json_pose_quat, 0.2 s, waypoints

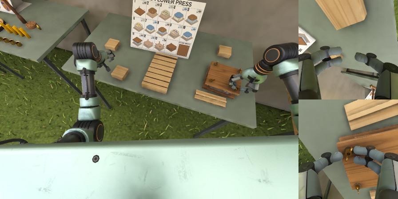R 436 -480 70, 0 0 -100, 60 80 0, 20, tips 0 -19 129, 12 18 131, -12 18 130. L 634 231 86, 58 -1 -82, -47 82 -34, 24, tips 0 22 129, 12 -20 131, -12 -20 130. Base. Camera 116 -3 613, 45 -1 -89, -3 -100 0
{"right": {"position": [0.436, -0.480, 0.070], "rotation": [0.000, 0.316, 0.949, 0.001], "gripper": 0.020, "thumb": [0.000, -0.019, 0.129], "index": [0.012, 0.018, 0.131], "middle": [-0.012, 0.018, 0.130]}, "left": {"position": [0.634, 0.231, 0.086], "rotation": [0.287, -0.288, 0.909, -0.094], "gripper": 0.024, "thumb": [0.000, 0.022, 0.129], "index": [0.012, -0.020, 0.131], "middle": [-0.012, -0.020, 0.130]}, "base": [0.000, 0.000, 0.000]}

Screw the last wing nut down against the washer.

{"right": {"position": [0.437, -0.480, 0.065], "rotation": [0.000, 0.313, 0.950, 0.001], "gripper": 0.019, "thumb": [0.000, -0.017, 0.130], "index": [0.012, 0.016, 0.131], "middle": [-0.012, 0.016, 0.131]}, "left": {"gripper": 0.025, "thumb": [0.000, 0.021, 0.129], "middle": [-0.012, -0.020, 0.131]}, "base": [0.000, 0.000, -0.001]}
